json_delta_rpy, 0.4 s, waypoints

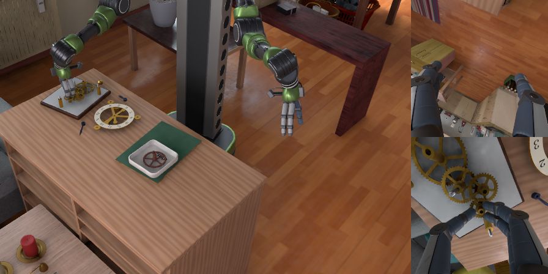R 590 -279 865, 3 8 -100, 48 87 8, 12, tips 0 -15 145, 12 14 146, -12 15 146. L 532 685 1057, 33 34 -88, -94 6 -33, 126, tips 0 75 145, 12 -74 147, -12 -74 147. Base. Camera 1761 930 2073, -67 -32 -67, -46 89 4

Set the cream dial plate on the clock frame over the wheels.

{"right": {"position": {"x": -0.5, "y": 12.2, "z": 49.0}, "rotation": {"roll": -0.2, "pitch": 0.1, "yaw": 1.3}, "grip": 0.21, "thumb": {"thumb_x": 0.0, "thumb_y": -9.8, "thumb_z": 0.3}, "index": {"index_x": 0.0, "index_y": 9.6, "index_z": 0.5}, "middle": {"middle_x": 0.0, "middle_y": 9.0, "middle_z": 0.0}}, "left": {"position": {"x": 0.1, "y": -0.1, "z": 0.1}, "rotation": {"roll": -0.1, "pitch": 0.0, "yaw": 0.0}}, "base": {"forward": 0.0, "left": -0.1, "turn_left": 0.0}}
